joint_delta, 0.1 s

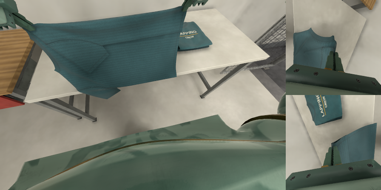R joints 108 53 -83 94 105 -96 -20, 617 -312 315, 52 0 -85, -85 1 -52, 3. L joints 105 53 -78 94 104 -99 -20, 619 313 312, 52 0 -85, 85 -1 52, 3. Torso joints 301. Base. Camera 142 -14 516, 43 -10 -90, -22 -97 0

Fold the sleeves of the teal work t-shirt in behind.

R494486503474490508485498 L495485503474489509485498 B500500500
